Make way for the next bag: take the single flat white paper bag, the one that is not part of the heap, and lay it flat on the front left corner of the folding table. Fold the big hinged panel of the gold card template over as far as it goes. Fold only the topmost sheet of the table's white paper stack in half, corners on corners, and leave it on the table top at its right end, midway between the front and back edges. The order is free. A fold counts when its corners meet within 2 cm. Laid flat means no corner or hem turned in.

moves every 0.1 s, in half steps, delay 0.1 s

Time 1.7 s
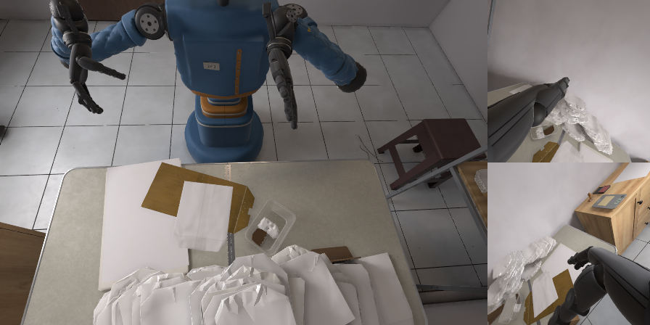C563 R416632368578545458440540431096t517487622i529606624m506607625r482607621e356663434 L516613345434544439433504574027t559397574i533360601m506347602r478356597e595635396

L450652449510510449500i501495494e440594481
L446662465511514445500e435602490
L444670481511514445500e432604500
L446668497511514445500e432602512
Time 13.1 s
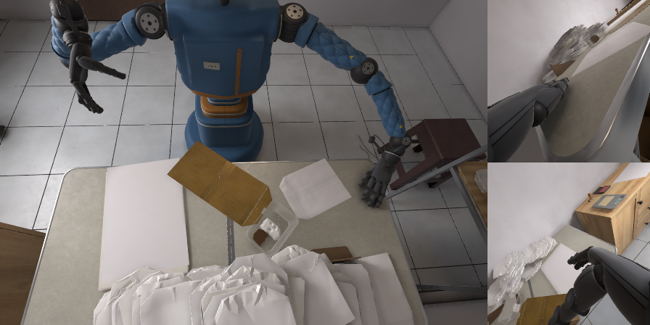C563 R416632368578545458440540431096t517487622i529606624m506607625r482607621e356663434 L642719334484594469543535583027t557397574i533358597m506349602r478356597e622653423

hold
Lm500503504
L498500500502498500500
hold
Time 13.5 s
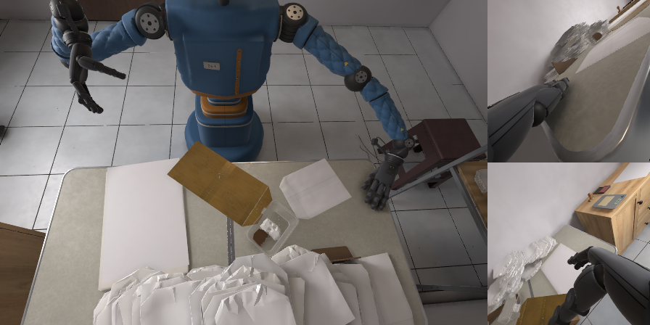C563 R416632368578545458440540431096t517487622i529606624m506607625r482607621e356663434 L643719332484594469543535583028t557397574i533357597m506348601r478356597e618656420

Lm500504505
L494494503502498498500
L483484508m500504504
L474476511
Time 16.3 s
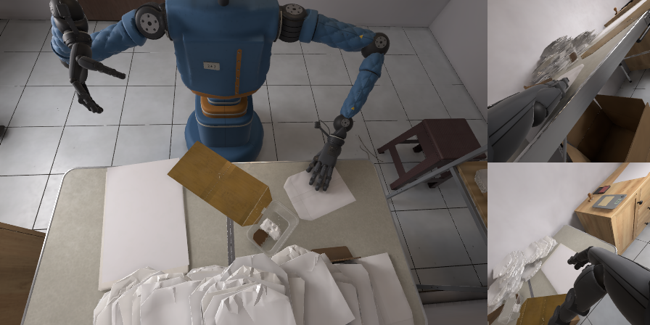C563 R416632368578545458440540431096t517487622i529606624m506607625r482607621e356663434 L593719349487594467537535586029t557397574i533357596m506346600r478356597e633642446

L558500487502516500500m500502503
L556500487502514500500m500503503
L558500485502514500500
L558500485500514500500m500503503
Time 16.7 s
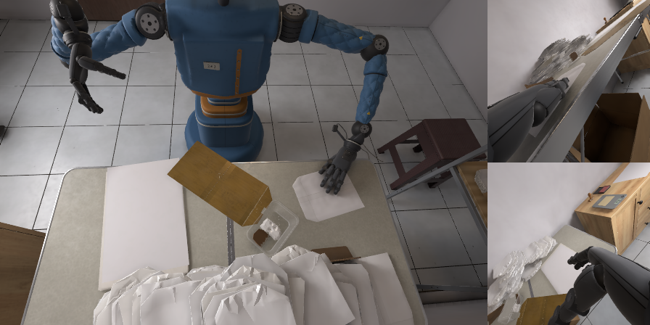C563 R416632368578545458440540431096t517487622i529606624m506607625r482607621e356663434 L607719346482594470548535580029t557397574i533357596m506346600r478355596e632644443

L556500485500514498500
L558500485502514498500i500501502m500503504
L558500487502514498500
L554500486502514498500m500504504
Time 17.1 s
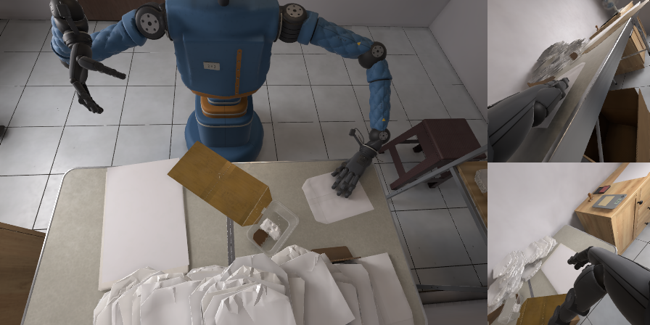C563 R416632368578545458440540431096t517487622i529606624m506607625r482607621e356663434 L618719342479594471556535575029t557397574i533357596m506346600r478356597e630646437

L550500486502514498500m500504504
L535500490502510498500i500502501
hold
L504502502i500501500m500503504
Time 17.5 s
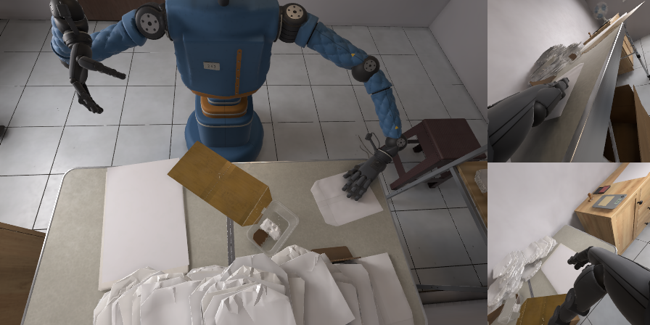C563 R416632368578545458440540431096t517487622i529606624m506607625r482607621e356663434 L628719340476593474564536568028t557397574i533357597m506347601r478356597e624652426

Li500502500m500503504
hold
Li500501498
hold
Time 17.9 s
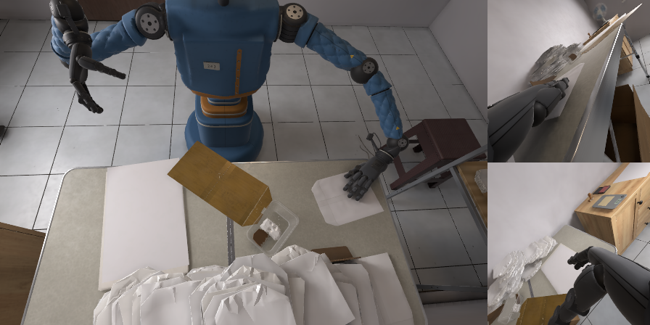C563 R416632368578545458440540431096t517487622i529606624m506607625r482607621e356663434 L629719340476593473564536568028t557397574i533358596m506347601r478356597e624652426

L494490503i500502501m500504505
L479458507i500501502m500505505
L459436509502504498500i500500502
L435446506500514500500i500500502m500499498
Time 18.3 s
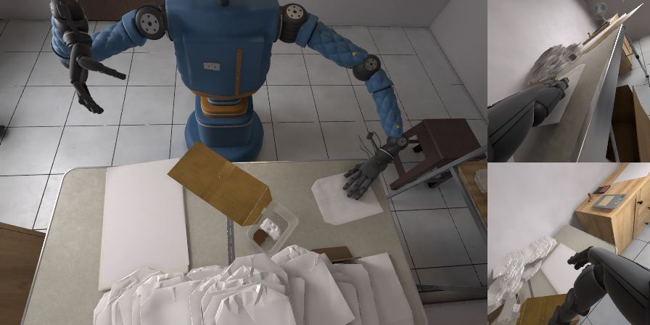C563 R416632367578546458440540431096t517487622i529606624m506607625r482607621e356663434 L627716340477594474564535569026t557397574i533359596m506350605r478356597e626648429

L415474500500522500500m500496496
L406490496500526500500i500499499
L402492498500526500500
L402492498500526500500
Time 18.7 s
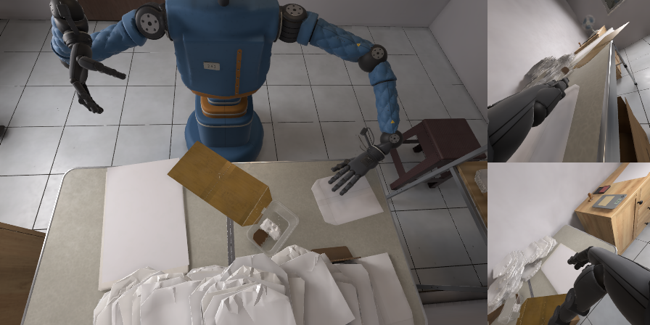C563 R416632368578546458440540431096t517487622i529606624m506607625r482607621e356663434 L610709340474594478573534559027t557397574i533359598m506347602r478356597e627643431

L402494498500526500500
L402496496500528502500
L402496496500526502500
L404500494500518500500
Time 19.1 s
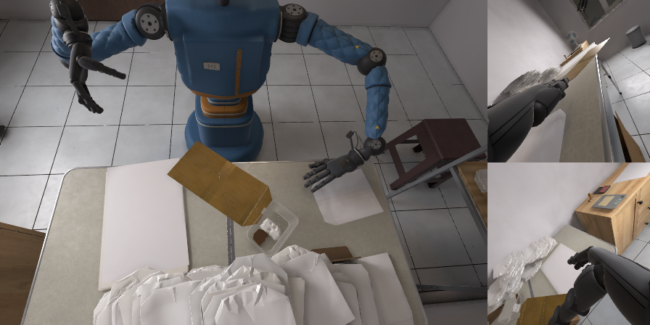C563 R416632368578545458440540431096t517487622i529606624m506607625r482607621e356663434 L588708340470594484584534543028t557397574i533358596m506347602r478356597e624642424

L404500492500510500500
L402504490e471496458
L403506488500502500500e469498460
L405508486e466506462
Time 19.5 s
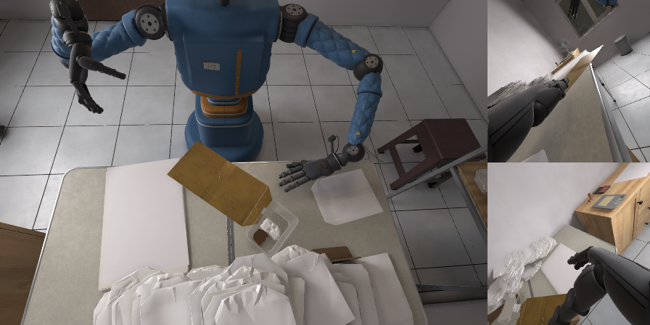C563 R416632368578545458440540431096t517487622i529606624m506607625r482607621e356663434 L563710337468594487588534535028t557397574i533358596m506347602r478356597e617641415

L413512489e464510461
L434518492e469512470
L460524495
L484532500
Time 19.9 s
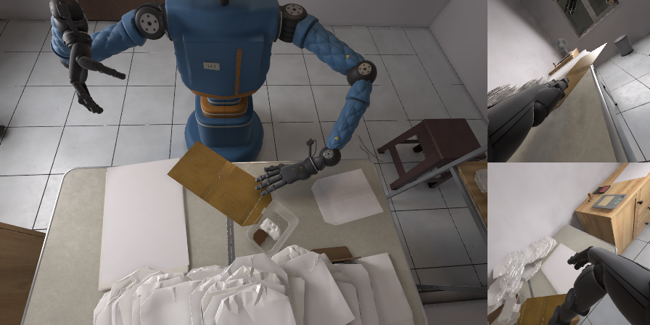C563 R416632368578545458440540431096t517487622i529606624m506607625r482607621e356663434 L547713335469594488588534534028t557397574i533358596m506347602r478356597e612642409

L498532502
L502516502
Li500501501m500500499
hold
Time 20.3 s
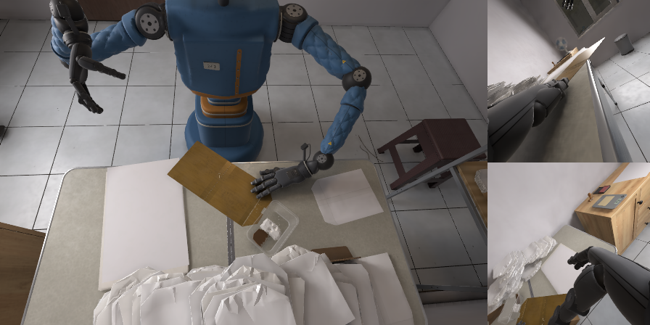C563 R416632368578545458440540431096t517487622i529606624m506607625r482607621e356663434 L545719335468594487588534534029t557397574i533357596m506346600r478356597e610647408

Li500501502m500501501
Rt501501500i500501500 L502500502
Rt524515503i501507497m500505499r500501500
Rt552544495i502522487m500516496r499510496 Li500500501m500502502
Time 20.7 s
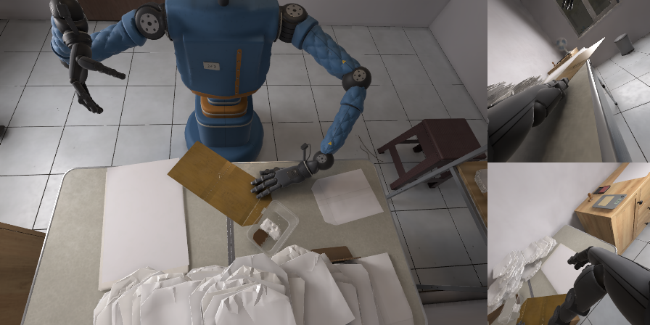C563 R416632368578545458440540431096t517488622i529606623m506607625r482607621e356663434 L545719335468594487587534534029t557397574i533357596m506346600r478356597e610647408

Rt558573476i504531479m500531489r498520491 Lm500502503
Rt530588457i503529477m500533485r497525486 Li500500499
Rt491576457i502516485m500528482r497525482 Li500502502
Rm500514489 Li500501501
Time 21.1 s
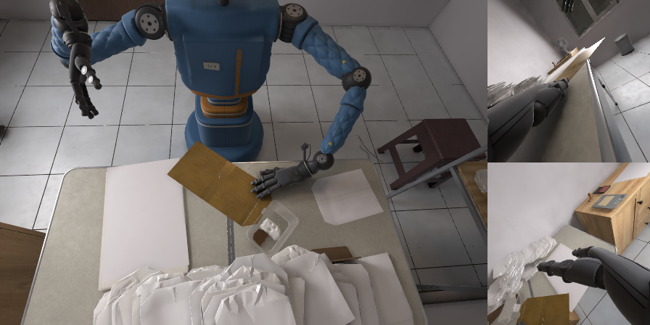C563 R416632368578545458440540431062t582557601i532633607m506637615r480626613e356663434 L545719335468594487587535534029t557397574i533357596m506346600r478356596e610647408

Ri501504495m500507492r499509491 Lm500503503
Rr500504495
Rt496502499 Lm500502502
R503498504500498500500i501505494m500501499 Lm500502502
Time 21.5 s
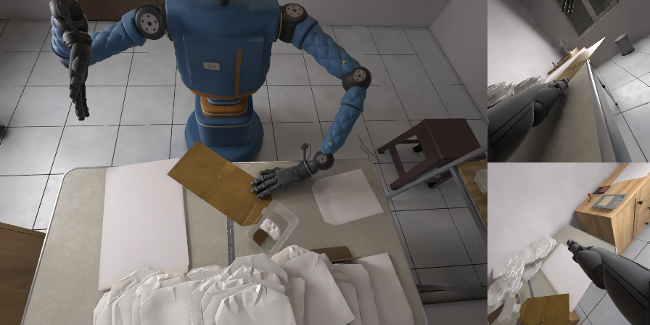C563 R416632368578545458440540431027t560602575i533638602m506652602r478643598e356663434 L545719335468594487587535534029t557397574i533357596m506347601r478356596e610647408

R507500505500496500500r500501500
R513500506502492498500 Lm500503503
R521500509504488497500i500500499
R527502511505486495500e498494502 Li500501501
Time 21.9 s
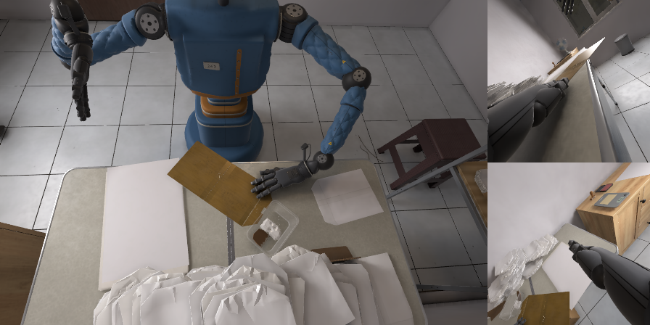C563 R417632368580545461442541429028t558603574i533641599m506653601r478645597e357663434 L545719335468594487587535534029t557397574i533357596m506347601r478356596e610647408

R533502512505482493500e495494505
R536502517507478493500i501504495e498494500
R542502519507476491500e498494498 Lm500503504
R545500524510474487500e498494500
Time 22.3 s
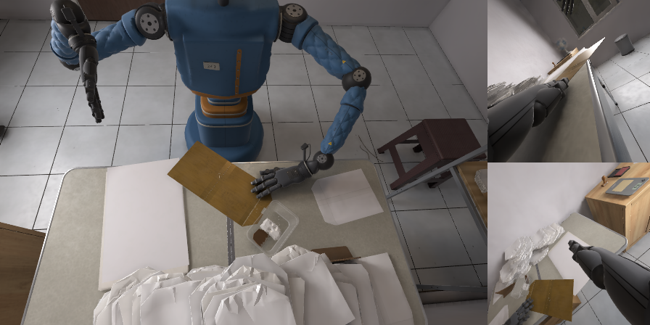C563 R425633371587543474454547424026t558603574i533638602m506653601r478644597e356662434 L545719335468594487587535534028t557397574i533357596m506347601r478356597e610647408

R547498528510472485500e498494500
R548494532512470483500e498494498
R550492534515470480500e498492498
R548486536515470476500e498492500
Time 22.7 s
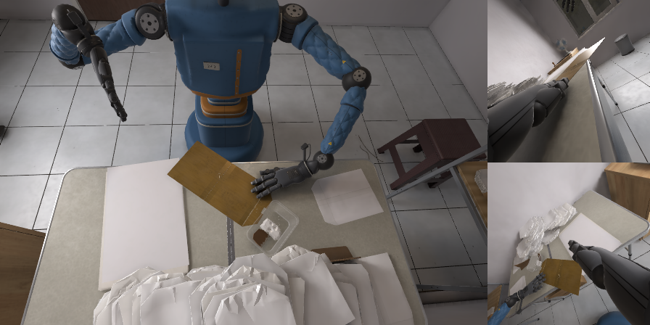C563 R436633377594534497477557421027t558603574i533640600m506653601r478644597e356660434 L545719335468594487587535534029t557397574i533357596m506347601r478356597e610647408

R546480538516470472500e498494500 Li500501501
R544474538518470468500e498492500
R538468537522472466500e498490500
R532458532525476463500e498490500
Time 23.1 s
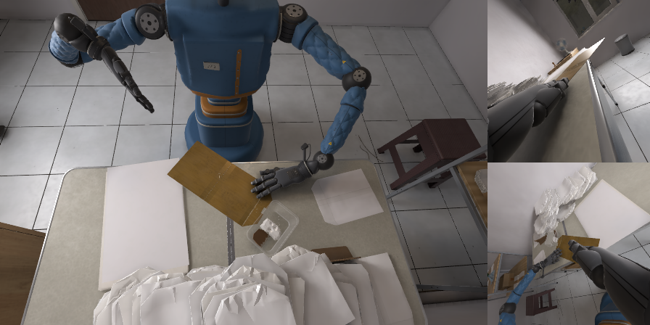C563 R446628386597512522508569428027t558603574i533640600m506653601r478644597e355658434 L545719335468594487587535534028t557397574i533357596m506347601r478356597e610647408

R527452525525480459500e498492500
R520450519529482459500e498492500
R513450510535486458500e498492502
R506450499541490459500e498492502
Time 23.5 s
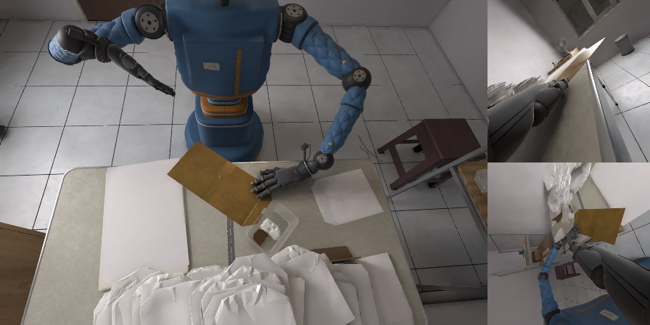C563 R452618392590477537541574447027t558603574i533640600m506653601r478644597e354656434 L545719335468594487587535534028t557397574i533357596m506347601r478356597e610647408

R501456490549494460500e498492504
R498464482555496462500e495492507 Lm500504503
R495474471561496465500e495494505
R491484461567498466500e497494506
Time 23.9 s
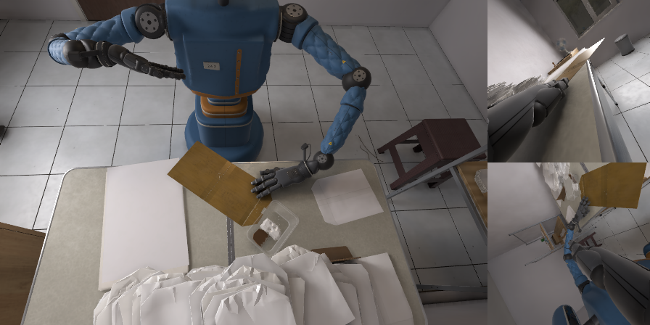C563 R452607389575439526566571477027t558603574i533640600m506653601r478644597e353653436 L545719335468594487587535534028t557397574i533357597m506347601r478356597e610647408

R488494454572500469500e497494510
R485506446574502471500e497492510 Lm500502503
R484520438576504471500e497492508
R482536433578506473500e497492508 L500500502
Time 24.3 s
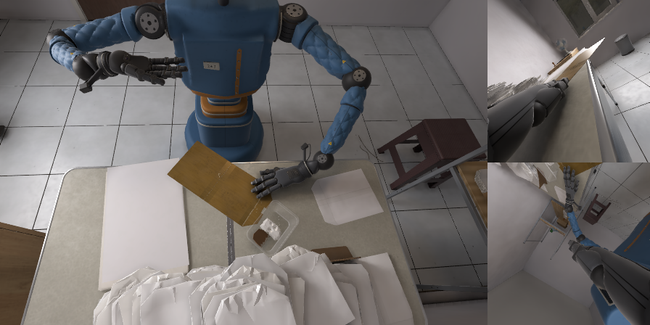C563 R449605376556419486583555512027t558603574i533640600m506653601r478644597e352651438 L545719335468594487587535534028t557397574i533358597m506347601r478356597e610647408

R480550431578506475500e495490507 Lm500504505
R478564433579508478500e497492506
R477578439579508481500e497494508 Lm500504504
R478592449579508481500e497490508
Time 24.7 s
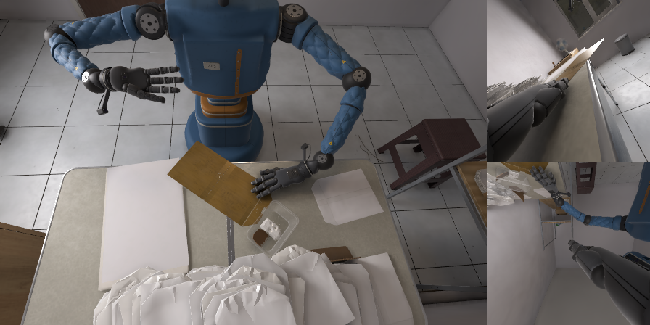C563 R444617359539433437592523532027t558603574i533640600m506653601r478644597e351649440 L545719335468594487587535534028t557397574i533357596m506347602r478356597e610647408

R479602459579510483500
R481610472578510485500
R482614484578510485500i500500499 Li500499500m500504505
R484614498576510487500e497492508
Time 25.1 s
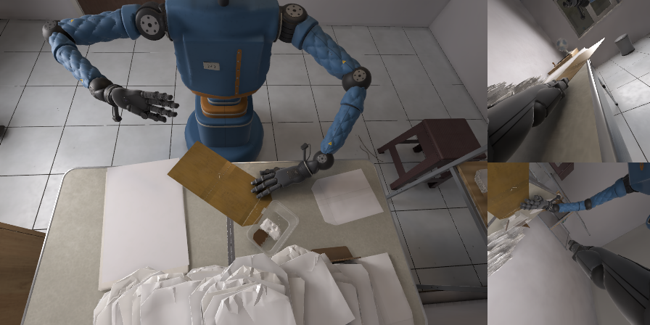C563 R439641347527478406595491530027t558603574i533640600m506653601r478644597e351646443 L545719335468594487587535534028t557397574i533358597m506348601r478356597e610647408

R485612510572508489500i500500499e500490504 Lm500504504
R487608523570508488500i501504495e500490502 Lm500503504
R488604533568508488500 Li500500499
R491596541564508490500 Li500501500
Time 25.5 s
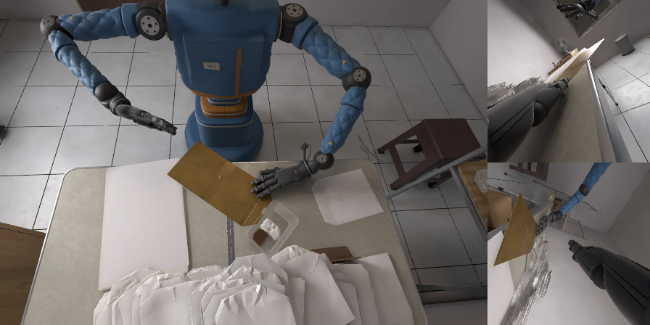C563 R435669348521530407594469511026t558603574i533638603m506653601r478644597e350643444 L545719335468594487587535534028t557397574i533357596m506347602r478356597e610647408

R494590546562508489500 Lm500504504
R496578550558506489500 Lm500505505
R495568554554506490500
R497558554552506490500 Lm500503503
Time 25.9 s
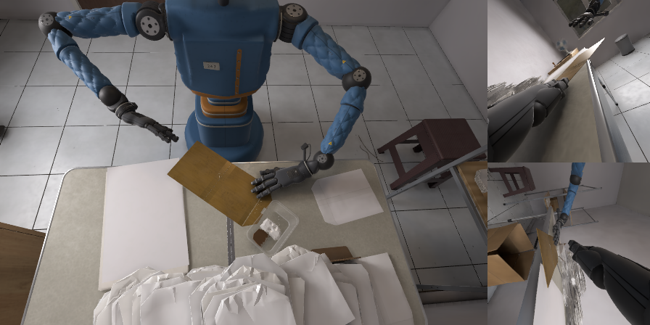C563 R433691359521568430591460488027t558603574i533639601m506653601r478644597e350641446 L545719335467594487587535534028t557397574i533358596m506347602r478356597e610647408

R497548554548504490500
R498540552541504491500
R500532548535504492500 Li500501501
R499528542533504492500 Li500501502
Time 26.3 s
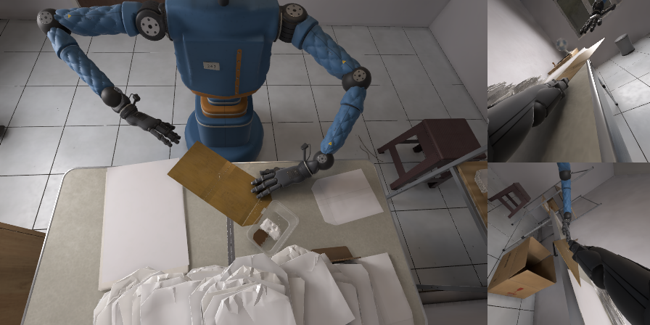C563 R433704371524587457587461470027t558603574i533639601m506653601r478644597e350639447 L545719335468594487587535534028t557397574i533358596m506347601r478356597e610647408

R499522538529504493500
R500514532523502495500
R499510528519502496500 Li500499500
R498506520515502496500
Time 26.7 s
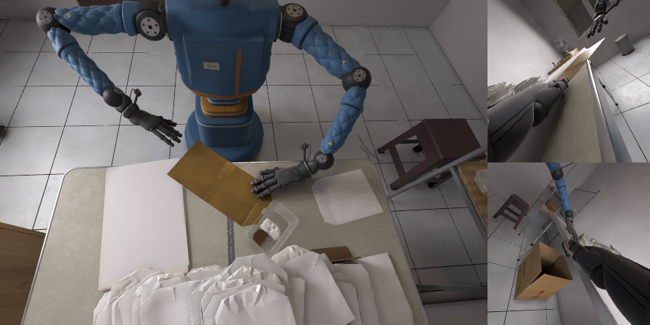C563 R433709380528593476584464459027t558603574i533640601m506653601r478644597e350638447 L545719335468594487587535534028t557397574i533358597m506347601r478356597e610647408

R500504516510502497500
hold
R500498504502500500500
hold
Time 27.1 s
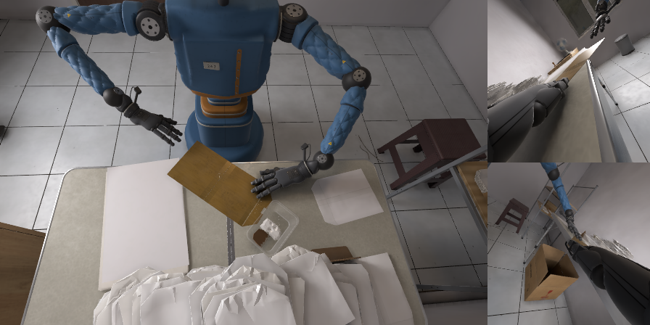C563 R433711384530594483583466455027t558603574i533640601m506653601r478644597e350638447 L545719335468594487587535534029t557397574i533357596m506347601r478356597e610647408

hold
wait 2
R500496504
hold
hold
